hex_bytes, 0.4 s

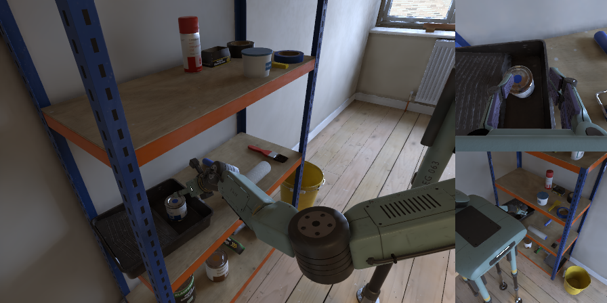R -169 622 718, -57 65 50, 73 12 67, 65. Camera 739, -2 54 84, 100 4 0

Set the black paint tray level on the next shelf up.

80B9E07E88EB7DD90EBF6
